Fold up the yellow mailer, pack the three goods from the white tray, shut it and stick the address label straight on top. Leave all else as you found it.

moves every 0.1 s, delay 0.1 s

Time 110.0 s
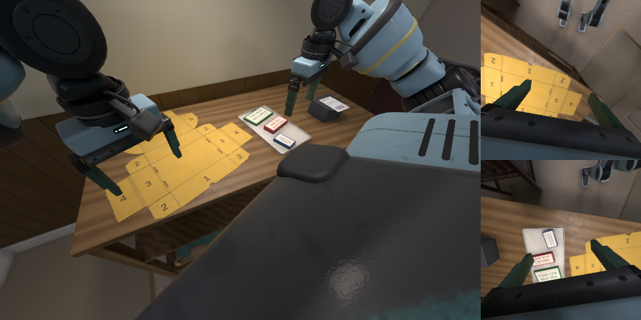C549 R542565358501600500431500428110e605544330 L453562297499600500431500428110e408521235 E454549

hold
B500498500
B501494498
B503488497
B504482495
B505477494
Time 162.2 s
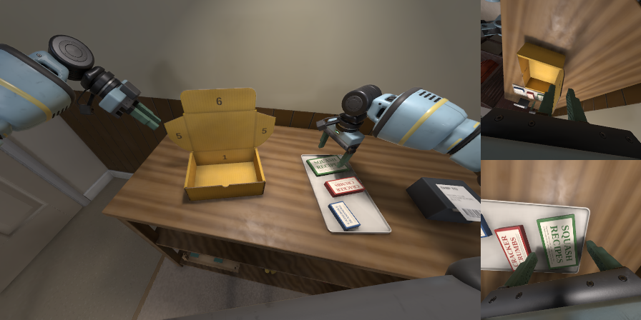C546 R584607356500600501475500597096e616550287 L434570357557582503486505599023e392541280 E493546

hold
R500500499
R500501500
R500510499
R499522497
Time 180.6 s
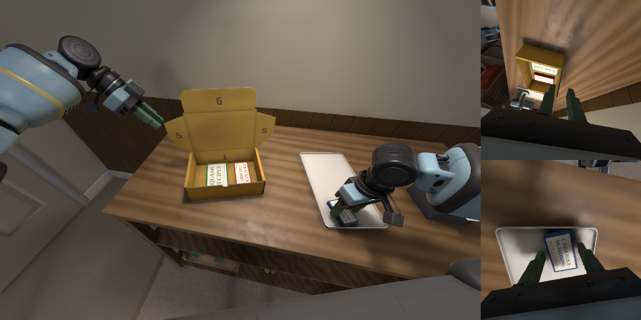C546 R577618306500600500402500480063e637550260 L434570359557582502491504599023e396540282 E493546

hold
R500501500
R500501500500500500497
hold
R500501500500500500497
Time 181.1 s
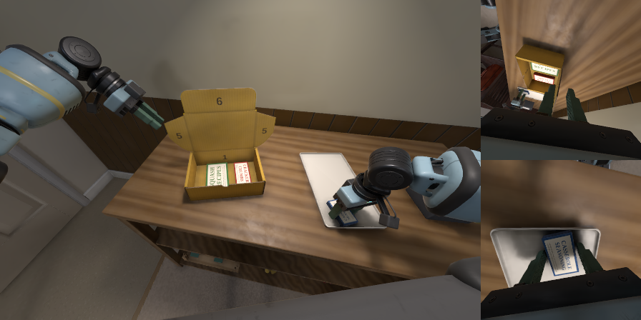C546 R577619306500600500402500480060e637550260 L434571359557582502491504599023e396540282 E493546

hold
R500501500500500500497
hold
R500501500500500500497
hold
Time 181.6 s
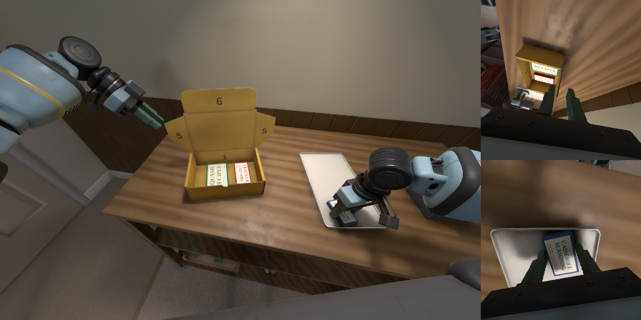C546 R577619306500600500402500480051e637550260 L434570359557582502491504599023e396540282 E493546

R500501500500500500497
hold
R500501500500500500497
hold
hold
R500501500500500500496
R500501500500500500509
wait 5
R499490500
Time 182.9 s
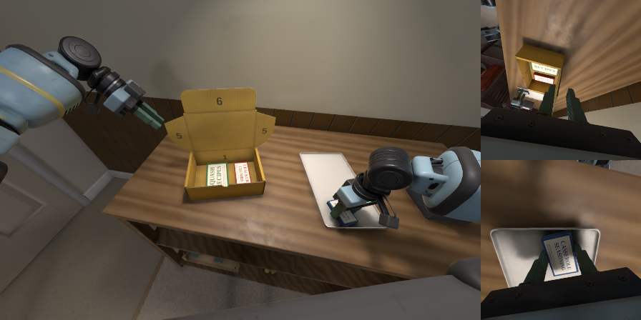C546 R577619306500600500402500480049e637550260 L434570359557582502491504599023e396540282 E493546

R496478501
R485465505500501500500
R474459509500502500500
R465462513500502500500
R460469514500502500500e473493540
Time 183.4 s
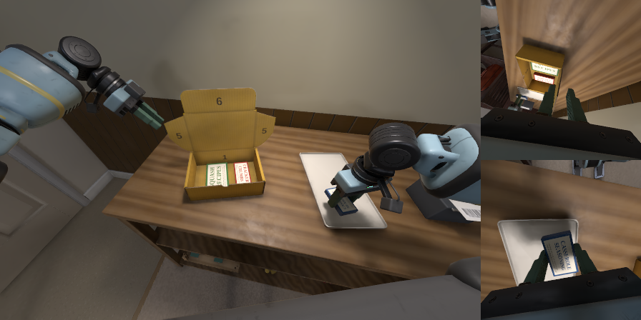C546 R569604309500600500402500482049e634548265 L434570359557582502491504599023e396540282 E493546

R454478515500502500500e469493542
R451487517500502500500
R449494517500502500500
R449498517500502500500
R449500518501502500500
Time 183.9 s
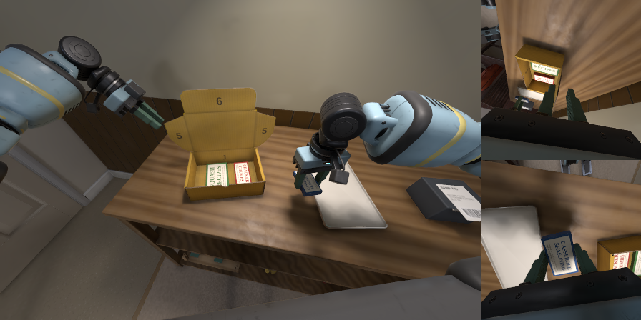C546 R543595318500600499401500485049e616546287 L434570359557582502491504599023e396540282 E493546

R448500518501502500500e453498529
R449499517500502501500e454496524
R449499517500502501500
R449500517501502500500
R449501517
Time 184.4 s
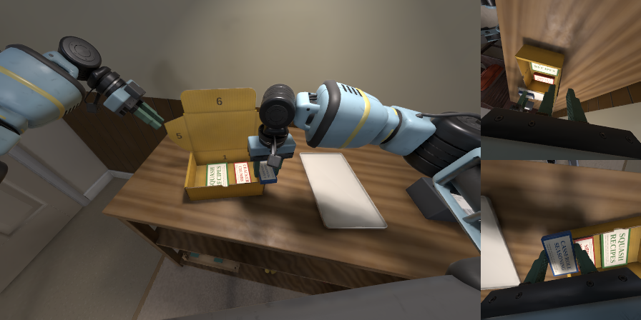C546 R515595328500600499401500489049e590546303 L434570359557582502491504599023e396540282 E493546

R449502518501501501500
R449503518
R449503518e445496503
R450503517
R460503514501500500500
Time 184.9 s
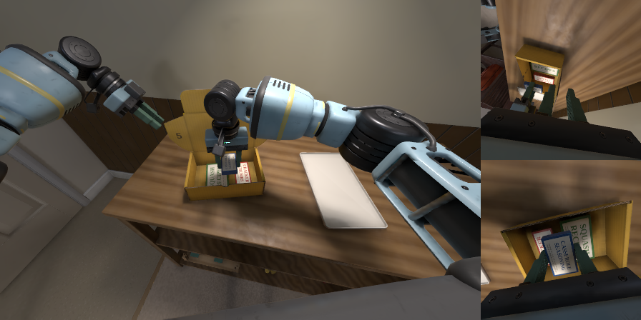C546 R484596338500600499400500491049e554545307 L434570359557582502491504599023e396540282 E493546

R472502510
R486501506
hold
hold
hold
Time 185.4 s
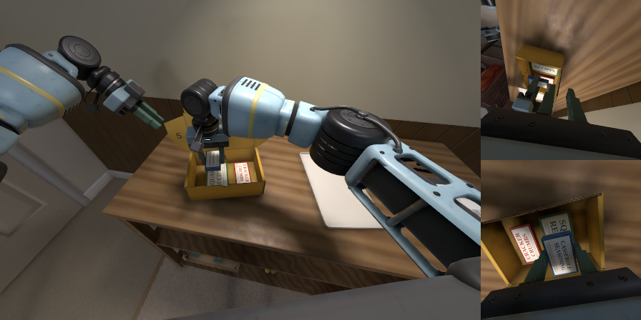C546 R476597341500600500400500491049e544545306 L434570359557582502491504599023e396540282 E493546

R500514500
R499529500
R499540500
R500540501e498518498
R500531500
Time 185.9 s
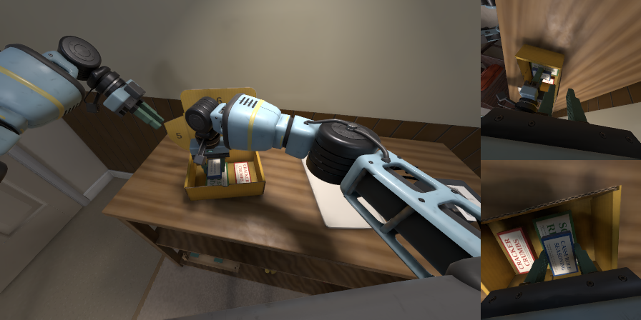C546 R476610341500600500400500491049e544551305 L434570359557582502491504599023e396540282 E493546

R500518500500500500510
R500508500
hold
hold
hold
hold
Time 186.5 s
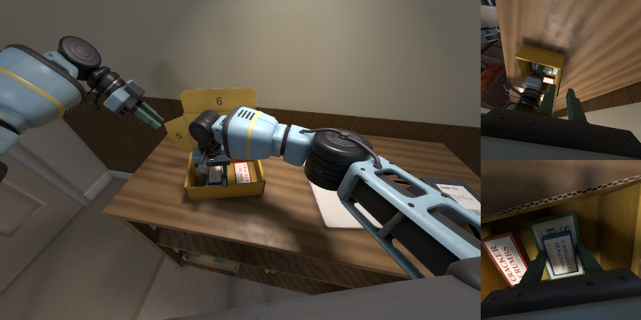C546 R476617341499600500400499491059e543555305 L434570359557582502491504599023e396540282 E493546

R501491500
R501478499
R501461499
R504451497
R512449497501498501500e517472505
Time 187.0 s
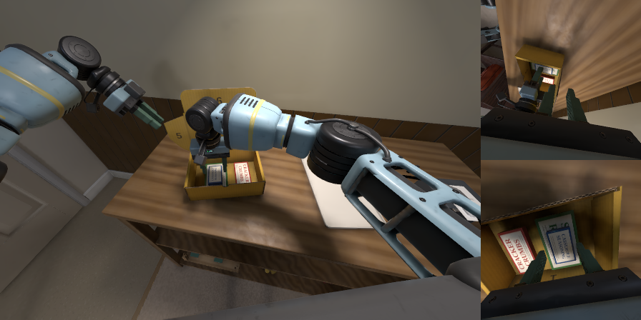C546 R477602340500600500400500491059e545548306 L434570359557582502491504599023e396540282 E493546

R522455497502494502500
R536467497503489504500
R546481497503485505500
R551491499504483505500
R553494499504482506492e563502492
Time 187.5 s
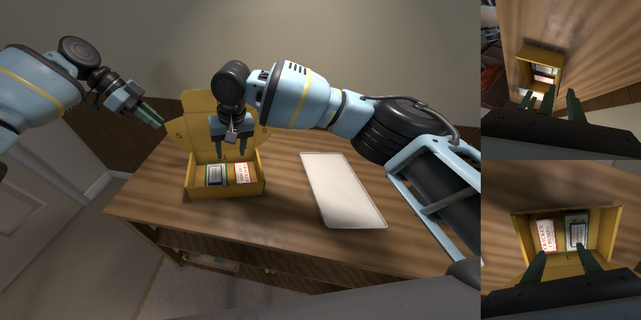C546 R497586339491599506405494469059e572542307 L434570359557582502491504599023e396540282 E493546

R552493501505480506500e561502487
R550489504506478507486e556503483
R548485509506475508500e552503480
R545479514507473509493e543501480
R542476517508471509500e535501481
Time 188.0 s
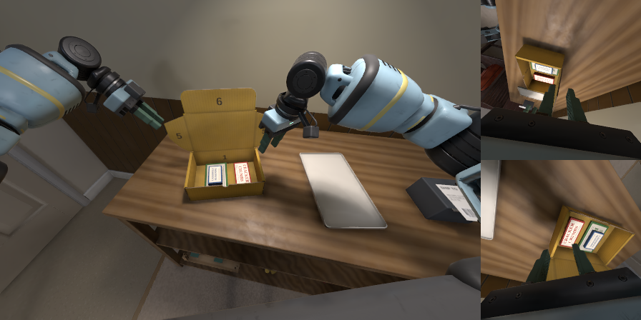C546 R522580342475596510425487435037e597543300 L434570359557582502491504599023e396540282 E493546

R537474520508470509492e526500484
R530478523508469510500
R521483525508469510493
R505493530509469510500
R490502532509470509500
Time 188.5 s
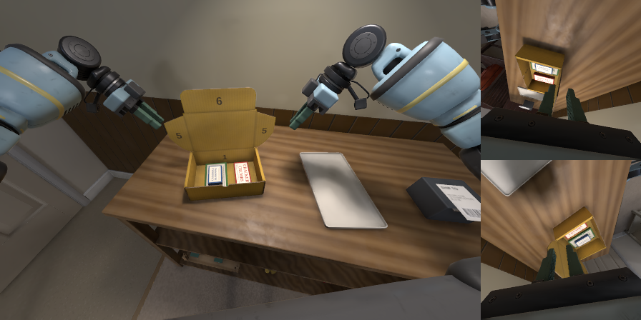C546 R538568356450586503481492402022e606545295 L434570359557582502491504599023e395540282 E493546

R483508528507475507500
R483508521506482505500
R490506512504490503500
hold
R500500500
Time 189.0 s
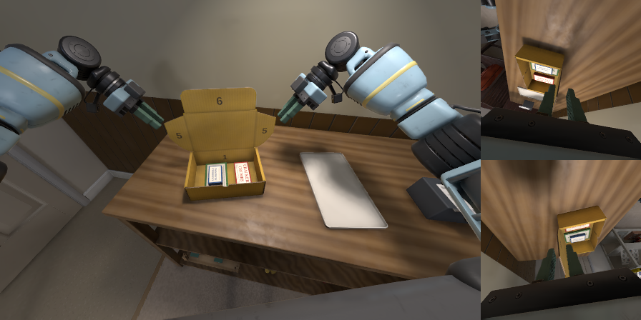C546 R532571365442582494510500400022e594547301 L434570359557582502491504599023e396540282 E493546

hold
R498502500 L501502500501500500500
R493508502 L505509498503498500500
R487515503 L509516495504497500500
R485520501 L511520496503498500500
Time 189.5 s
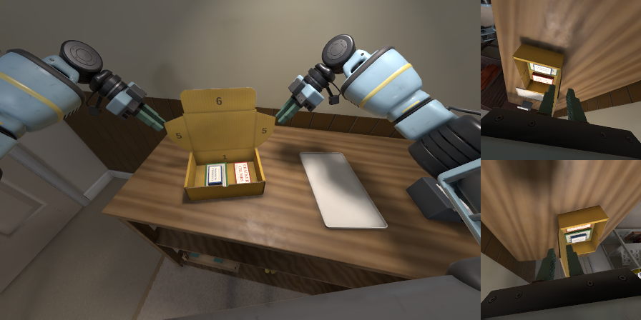C546 R530573366443582495509500400022e593547301 L436573358557582505489501599023e393542281 E493546

R486519499e497507500 L512519500
R492511500 L509512501
R498504500
hold
R500500499500500500496 L499500500500500500496
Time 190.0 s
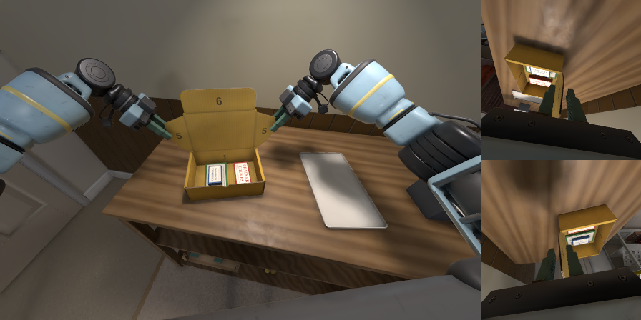C546 R525580366443582495509500400022e591550302 L440579358557582507488500599023e391547279 E493546

R500500500
hold
R500499500500500500496 L500499500500500500496
hold
R500500500500500500497 L500500500500500500496
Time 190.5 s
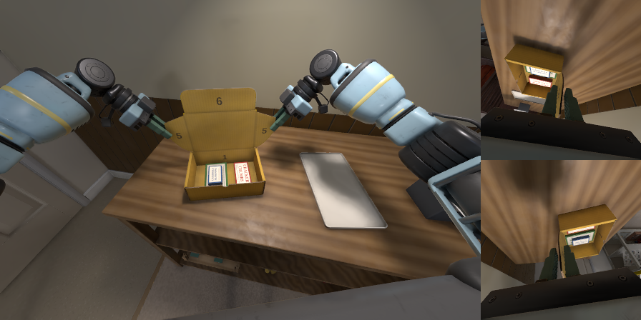C546 R525580365443582495509500400014e591550302 L440579358557582507488500599015e391547279 E493546

hold
R500500500500500500497 L500500500500500500497
L500500500
R500500500500500500497 L500500500500500500497
hold
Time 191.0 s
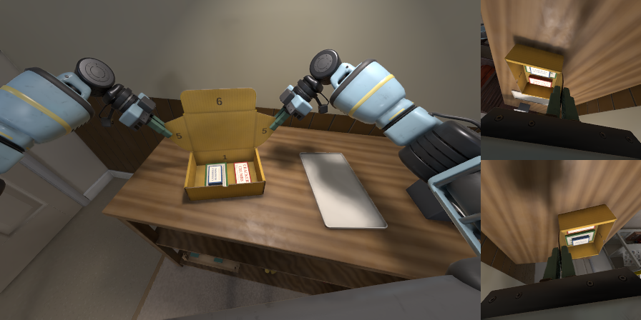C546 R525580365443582495509500400002e591550302 L440579358557582507488499599002e391547279 E493546

hold
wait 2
R500500497500508500508 L501500497500494500508
R500500493500517500500 L501500494499486500500
R499500488501524501500 L503500490499478500500e474498480
R497500486500529501500 L505500487499472500500
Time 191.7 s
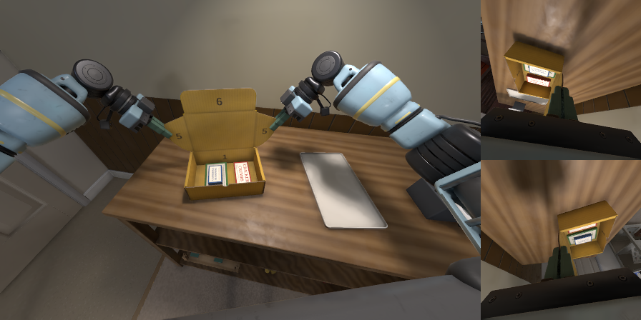C546 R525580364443582502497500400003e596552300 L440579356556582513478499598003e387547276 E493546

R495500485500532501500 L508500485499468500500
R493500485500532501500 L510500486499467500500
R492499486500532501500e510493495 L511500488499468499500
R490499488500531501500e502492500 L512500489499469499500
R488500489501531501500 L514501490500469500500e504497504
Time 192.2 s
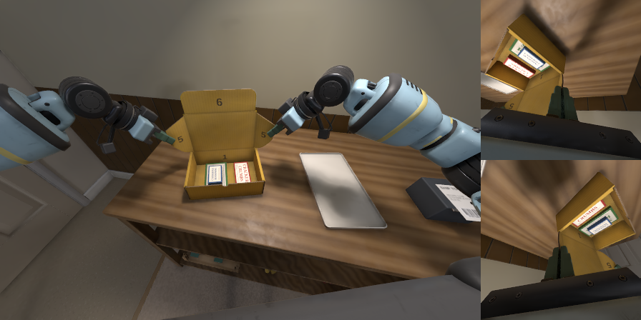C546 R523580356453582534442500419003e608551293 L444579350539582542428499569003e375544266 E493546

R487501488502531501500 L515502490502469500500e510510510
R487502488505531502500 L515503491505468499500e513516513
R486503488508531503500 L515504491507469498500
R487505489510528505500 L515506491510472498500
R488507488513524506500 L514509491514475498500
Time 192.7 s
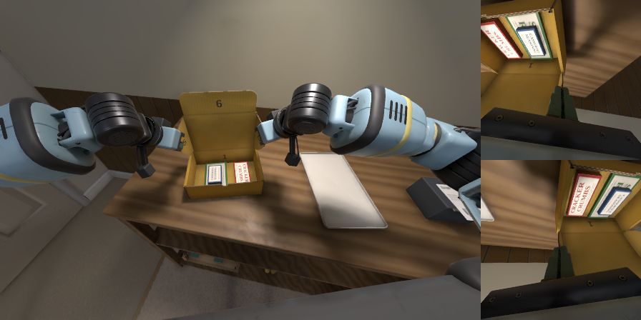C546 R516581349483576563404502471003e598552299 L452581344506576565401498511003e382549273 E493546

R491510489516519506500 L511511491516481498500
R494511489517513505500 L507512490517487498500
R497512490517507504500e492516500 L504513491517493499500
R499512492516502503500 L502513492516497500500
R500511493515500502500 L501512493514500501500e500514496
